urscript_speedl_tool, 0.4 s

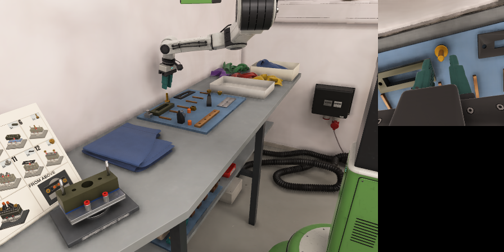R -134 436 1454, -14 98 10, 56 0 83, 27. Base. Camera 1397, -1 42 91, 100 3 0

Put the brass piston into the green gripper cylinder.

speedl(in_tool([-0.003, 0.000, 0.007, 0.00, 0.00, 0.00]), a=5)
rq_move(182)
set_base([0.000, 0.000, 0.000])
